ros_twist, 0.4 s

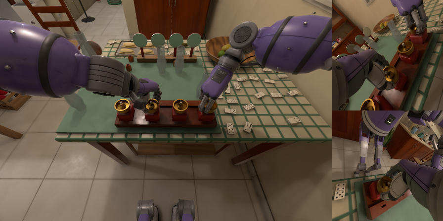R 450 -162 119, -1 0 -100, -72 69 0, 46, tips 15 15 124, 24 76 125, 7 76 125, -10 40 59. L 453 57 118, 0 1 -100, -84 54 1, 45, tips 15 -15 124, 23 -76 125, 6 -74 125, -10 -40 60. Base. Head 0 56. Camera 174 0 484, 57 0 -82, 0 -100 0

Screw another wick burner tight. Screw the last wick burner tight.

right_twist: {linear: {x: 0.002, y: -0.001, z: 0.000}, angular: {x: 0.00, y: 0.01, z: -1.22}}
right_gripper: {position: 0.031}
right_thumb: {thumb_x: 0.000, thumb_y: 0.000, thumb_z: 0.000}
right_index: {index_x: 0.000, index_y: 0.000, index_z: 0.000}
right_middle: {middle_x: 0.000, middle_y: 0.000, middle_z: 0.000}
right_ring: {ring_x: 0.000, ring_y: 0.003, ring_z: -0.006}
left_twist: {linear: {x: 0.001, y: -0.003, z: -0.001}, angular: {x: -0.01, y: 0.01, z: -1.20}}
left_gripper: {position: 0.031}
left_thumb: {thumb_x: 0.000, thumb_y: 0.000, thumb_z: 0.000}
left_index: {index_x: 0.000, index_y: 0.000, index_z: 0.000}
left_middle: {middle_x: 0.000, middle_y: 0.000, middle_z: 0.000}
left_ring: {ring_x: 0.000, ring_y: -0.001, ring_z: -0.004}
cmd_vel: {linear: {x: 0.000, y: 0.000}, angular: {z: 0.000}}
head: {pan: 0.00, tilt: 0.00}
